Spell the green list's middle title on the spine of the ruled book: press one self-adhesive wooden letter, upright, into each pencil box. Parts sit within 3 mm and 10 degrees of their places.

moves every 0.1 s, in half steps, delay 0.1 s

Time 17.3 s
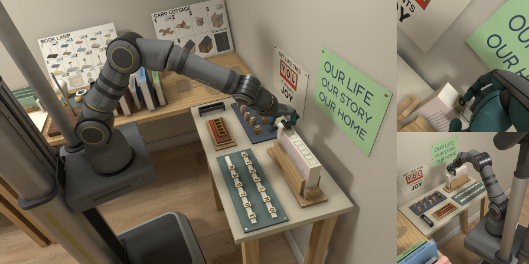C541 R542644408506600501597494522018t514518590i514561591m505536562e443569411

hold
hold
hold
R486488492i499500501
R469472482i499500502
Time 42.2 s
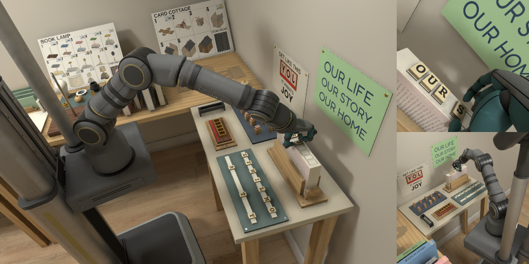C541 R550646391505600501597494522020t514516590i514560591m505537558e451576402

Rt500502500m500499504
hold
hold
hold
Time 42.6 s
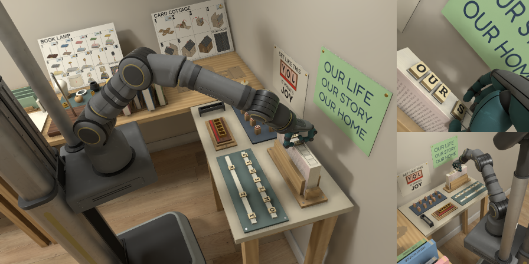C541 R550646391505600501597494522019t514517590i514560591m505536562e451576402

R500490500t500501500
R498482499
R485480498
R472486496
R471498495
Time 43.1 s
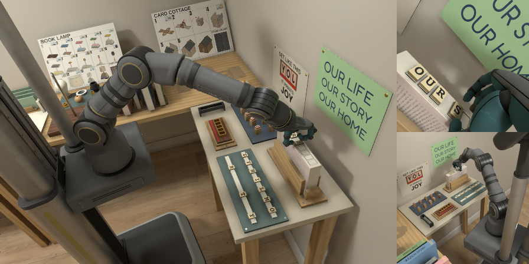C541 R549644391506600501597494522018t513518590i514560591m505536562e450575402

R477508496
R488514497
R497514498
R498510499
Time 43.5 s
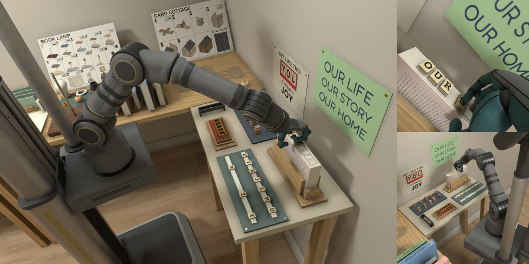C541 R545645391506600501597494522018t513518590i514560591m505536562e447572402

hold
R500506500501500503500
Ri500501501
hold
hold
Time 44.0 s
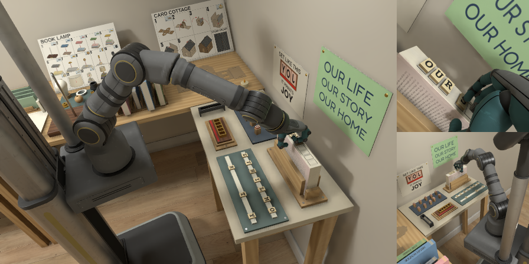C541 R545645391506600502597494522018t513518590i514560590m505536562e447573401

R484488496i499501502
R463474488
R429474475
R402488462
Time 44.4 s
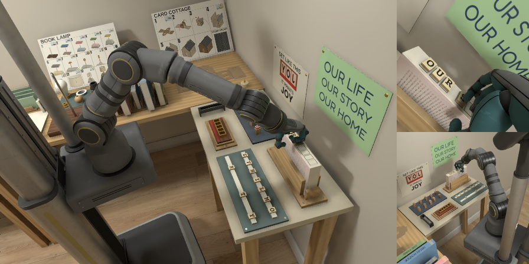C541 R542643390505600502597495522018t513518590i514562592m505536562e446571401

R386516453i500499499
R382538448
R387560447
R394574448
